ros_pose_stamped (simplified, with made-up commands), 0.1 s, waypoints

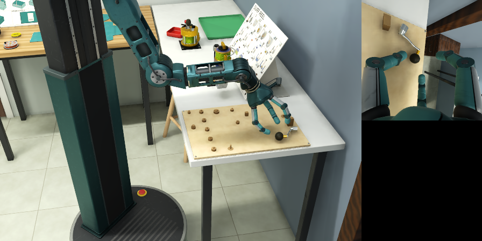R 526 278 74, 66 -4 -75, 33 -88 34, 70, tips 0 -45 152, 37 22 152, -37 21 153. Base. Camera 909 -819 883, -48 66 -57, 82 57 -3
pose: {position: {x: 0.5265, y: 0.2778, z: 0.0737}, orientation: {x: 0.909, y: 0.221, z: 0.338, w: 0.106}}
gripper: {position: 0.0705}
thumb: {thumb_x: 0.0000, thumb_y: -0.0448, thumb_z: 0.1522}
index: {index_x: 0.0375, index_y: 0.0216, index_z: 0.1521}
middle: {middle_x: -0.0368, middle_y: 0.0213, middle_z: 0.1526}
base: {forward: 0.0000, left: 0.0000, turn_left: 0.000}

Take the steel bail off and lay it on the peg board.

pose: {position: {x: 0.5258, y: 0.2779, z: 0.0777}, orientation: {x: 0.909, y: 0.221, z: 0.338, w: 0.107}}
gripper: {position: 0.0701}
thumb: {thumb_x: 0.0000, thumb_y: -0.0430, thumb_z: 0.1528}
index: {index_x: 0.0380, index_y: 0.0214, index_z: 0.1520}
middle: {middle_x: -0.0371, middle_y: 0.0212, middle_z: 0.1527}
